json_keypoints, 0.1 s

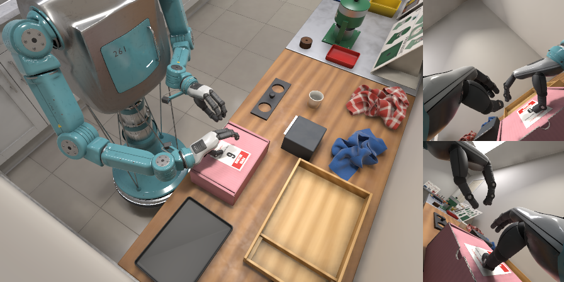R 521 4 119, 30 73 -62, 31 54 79, 62, tips 9 8 121, 21 84 125, 4 84 125. L 457 38 172, 82 -11 -56, -57 -1 -82, 18, tips 15 -30 125, 21 -63 126, 4 -63 125. Base. Camera 827 -438 909, -36 43 -82, 78 63 -1
{"right": {"points": [485.1, -82.9, 192.7, 508.8, -17.6, 86.7, 533.7, 26.4, 150.8], "thumb": [8.6, 7.7, 120.8], "index": [21.3, 84.2, 125.3], "middle": [3.9, 84.5, 125.4]}, "left": {"points": [359.3, 50.8, 239.9, 446.8, 37.5, 156.6, 468.2, 37.8, 187.6], "thumb": [15.4, -30.3, 124.7], "index": [21.1, -62.9, 125.6], "middle": [4.4, -63.2, 125.1]}, "base": [0.0, 0.0, 0.000]}

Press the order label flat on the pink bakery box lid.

{"right": {"points": [474.2, -83.8, 187.5, 494.9, -20.6, 77.3, 523.2, 29.2, 150.3], "thumb": [13.4, -3.4, 120.9], "index": [21.2, 84.0, 125.3], "middle": [4.0, 84.1, 125.4]}, "left": {"points": [359.6, 50.4, 239.4, 447.2, 37.2, 156.3, 468.6, 37.5, 187.3], "thumb": [15.2, -30.4, 124.7], "middle": [4.4, -63.3, 125.1]}}
